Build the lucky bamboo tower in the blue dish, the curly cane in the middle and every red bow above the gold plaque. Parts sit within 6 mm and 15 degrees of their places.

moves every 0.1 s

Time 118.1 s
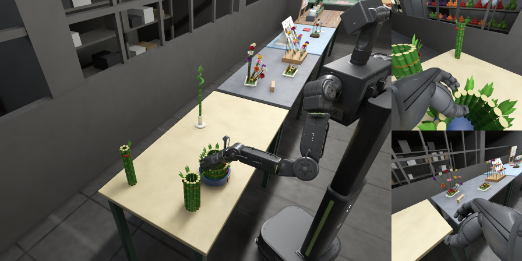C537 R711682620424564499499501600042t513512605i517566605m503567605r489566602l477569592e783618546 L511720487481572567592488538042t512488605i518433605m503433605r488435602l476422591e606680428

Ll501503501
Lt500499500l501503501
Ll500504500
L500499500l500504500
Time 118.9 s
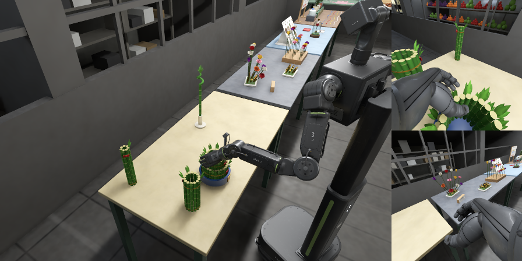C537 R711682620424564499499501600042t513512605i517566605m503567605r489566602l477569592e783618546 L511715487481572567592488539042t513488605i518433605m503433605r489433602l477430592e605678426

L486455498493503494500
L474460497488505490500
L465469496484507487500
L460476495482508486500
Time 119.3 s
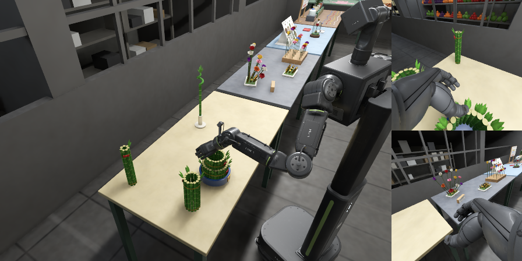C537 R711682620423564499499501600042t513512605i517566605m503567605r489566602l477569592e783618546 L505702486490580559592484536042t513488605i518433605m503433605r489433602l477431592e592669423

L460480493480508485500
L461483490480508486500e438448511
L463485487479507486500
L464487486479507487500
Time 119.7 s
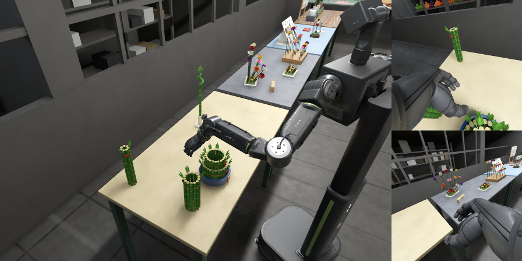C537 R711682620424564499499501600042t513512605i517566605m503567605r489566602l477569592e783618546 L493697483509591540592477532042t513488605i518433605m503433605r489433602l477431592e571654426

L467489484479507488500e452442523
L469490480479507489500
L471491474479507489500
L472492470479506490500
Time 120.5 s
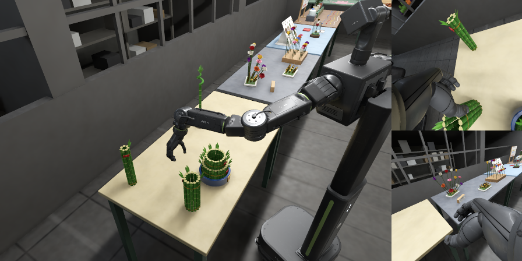C537 R711682620424565499499501600042t513512605i517566605m503567605r489566602l477569592e783618546 L477693466535593493590469530042t513488605i518433605m503433605r489433602l477431592e552638445

L498501467477508491500e491484517
L504500464477508492500e493483508
L510501463477508493500e496483499
L514501464478508493500e501483492
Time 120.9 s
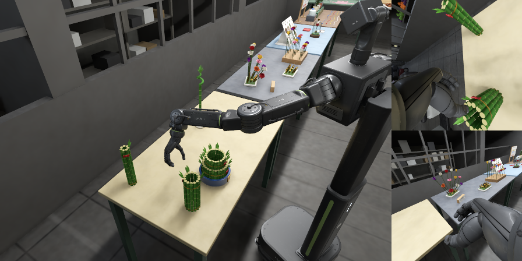C537 R711682620424564499499501600042t513512605i517566605m503567605r489566602l477569592e783618546 L477693455541585467590468530042t513488605i518433605m503433605r489433602l477431592e549633449

L517502467480507494500e501485489
L518502471483505494500e501486490
L516503477487504496500e502487490
L513502482490502497500e503490492
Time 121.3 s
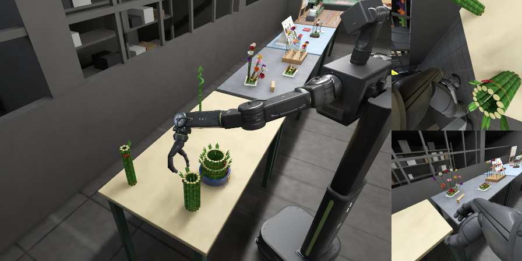C537 R711682620424564499499501600042t513512605i517566605m503567605r489566602l477569592e783618546 L482693445543574449590469531042t513488605i518433605m503433605r489433602l477431592e550628446

L509502489494502498500e502494494
hold
hold
L501501499
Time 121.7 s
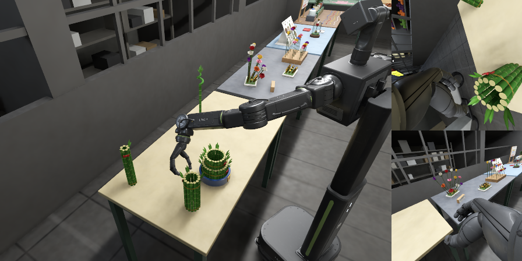C537 R711682620424564499499501600042t513512605i517566605m503567605r489566602l477569592e783618546 L484693442543571444590470531042t513488605i518433605m503433605r489433602l477431592e550626444

hold
hold
L501511499500499500500t500495500i500505500m500505500r500505500l500505500
L502522499
L502533499i500505500m500505500r500505500l500505500
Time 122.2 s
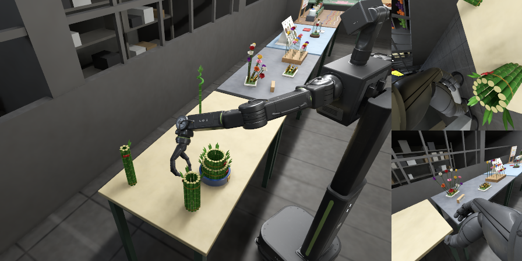C537 R711682620424564499499501600042t513512605i517566605m503567605r489566602l477569592e783618546 L484695441543571444590469531035t513485605i518437605m503436605r489437602l477435592e550627446

L501537499t500496500i500505500m500505500r500504500l500505500
L501536499t500497499i500501500m500501500r500504500
L501531499500500500500t501486497i499506499m500503499
L501525500t500498500i500501500m500501500
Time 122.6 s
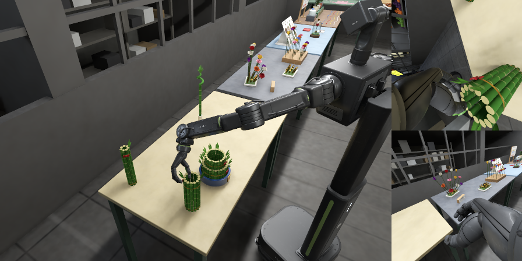C537 R711682620424564499499501600042t513512605i517566605m503567605r489566602l477569592e783618546 L485706441544570444590469532026t513479604i518441605m503440605r489441602l476439592e549632450

L501519500t501488497i500507498m500504499
L501512500t499505502i500499501m500501501
L500507500t499505501
hold
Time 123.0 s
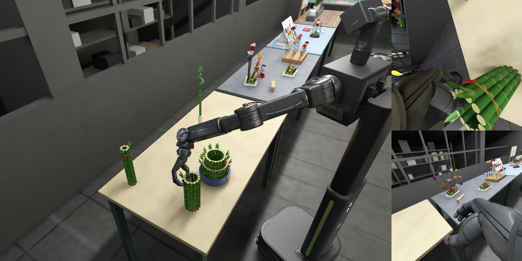C537 R711682620424564499499501600042t513512605i517566605m503567605r489566602l477569592e783618546 L485711441544570444590469532022t513477604i518443605m504442605r489442602l476440592e549635453

Lt500503500
hold
hold
Lt501486499i501507500m500507501
Lt502483498m500508500
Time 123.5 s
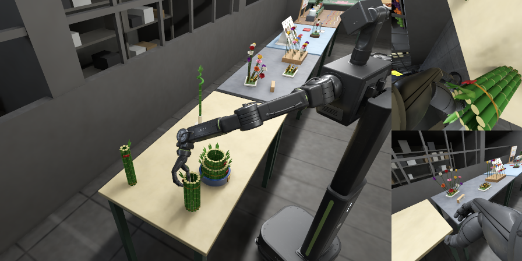C537 R711682620424564499499501600042t513512605i517566605m503567605r489566602l477569592e783618546 L485711441544570444590469532016t513474604i518445606m503445606r489442602l476440592e548635453

Li500507500m500509499
Lt502485498i500507500m500509498
Lt502481495i500507500m500509497
Lt501478493m500511496
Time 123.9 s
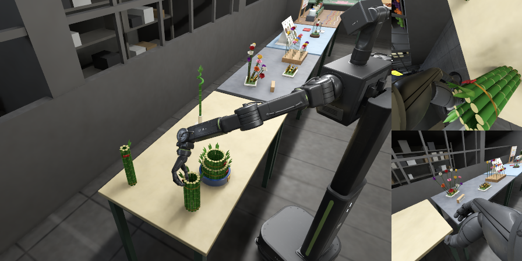C537 R711682620424564499499501600042t513512605i517566605m503567605r489566602l477569592e783618546 L485711441544571444590469532009t514469605i519444608m503450606r489442602l476440592e548635453

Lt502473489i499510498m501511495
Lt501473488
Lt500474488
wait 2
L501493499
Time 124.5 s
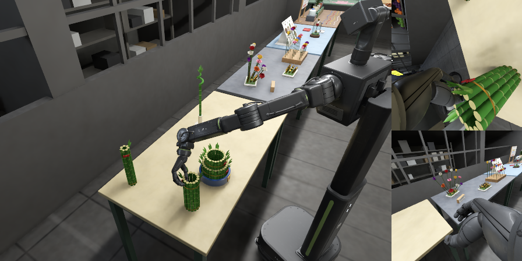C537 R711682620424564499499501600042t513512605i517566605m503567605r489566602l477569592e783618546 L485711441543571444590470532008t514467605i518444608m504450607r489442602l476440592e548635453

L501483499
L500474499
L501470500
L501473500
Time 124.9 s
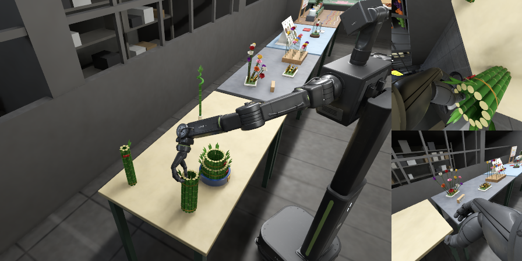C537 R711682620424565499499501600042t513512605i517566605m503567605r489566602l477569592e783618546 L484703441543571444590470531006t518465605i518442608m504450606r489442602l476440592e549631449

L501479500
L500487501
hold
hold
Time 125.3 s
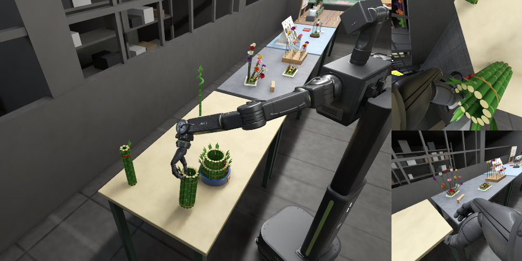C537 R711682620424565499499501600042t513512605i517566605m503567605r489566602l477569592e783618546 L484699441544570444590469532006t519465605i518442608m504450606r489442602l476440592e550629447

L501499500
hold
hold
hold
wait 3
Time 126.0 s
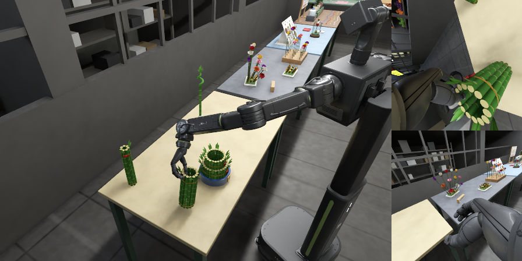C537 R711682620424565499499501600042t513512605i517566605m503567605r489566602l477569592e783618546 L484699441544570444590469532006t519465605i518442608m504450606r489442602l476440592e550629447

hold
B500502500
B498507500
L501500500 B496515500
B494523500
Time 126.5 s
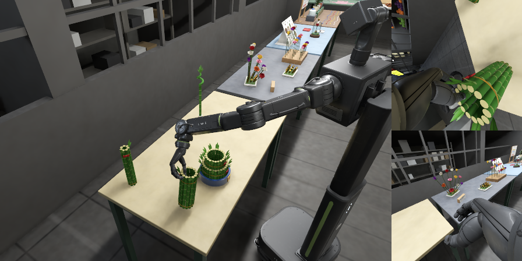C537 R709682618423564498499501600042t513512605i517566605m503567605r489566602l477569592e781618543 L483699439544570444590470532006t519465605i518442608m504450606r489442602l476440592e548629444

B492530500
B489537500
B488543500
B487549500
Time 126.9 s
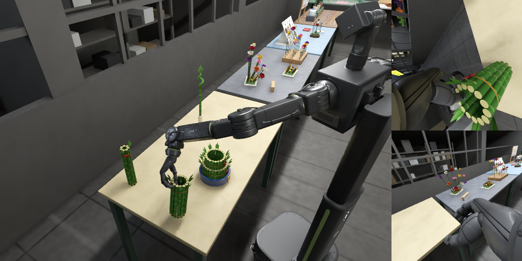C537 R699682605424564499499501600042t513512605i517566605m503567605r489566602l477569592e770618530 L473699426544570444590469532006t519465605i518442608m504450606r489442602l476440592e537629431

B486553500
B484557500
B483560500
B483562500
